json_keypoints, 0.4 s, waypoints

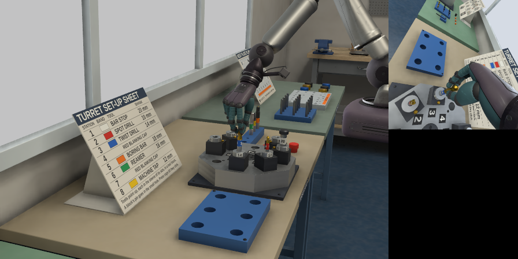R 396 343 193, 0 0 -100, 17 99 0, 5, tips 15 35 124, 24 53 125, 6 57 125, -10 43 56, -22 42 51. Base. Camera -185 1636 590, 48 -83 -27, -86 -50 2
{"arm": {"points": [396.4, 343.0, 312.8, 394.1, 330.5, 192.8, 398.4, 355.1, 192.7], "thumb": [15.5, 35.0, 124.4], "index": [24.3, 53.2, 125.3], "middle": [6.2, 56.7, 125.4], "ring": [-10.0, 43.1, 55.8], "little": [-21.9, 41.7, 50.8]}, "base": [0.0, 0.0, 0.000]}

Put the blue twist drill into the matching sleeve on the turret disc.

{"arm": {"points": [396.7, 343.2, 303.5, 394.9, 333.3, 183.5, 398.4, 353.0, 183.5], "thumb": [16.5, 44.0, 121.4], "index": [23.3, 50.3, 124.3], "middle": [6.0, 52.5, 123.8], "ring": [-10.3, 42.5, 56.0], "little": [-21.4, 41.2, 51.2]}}
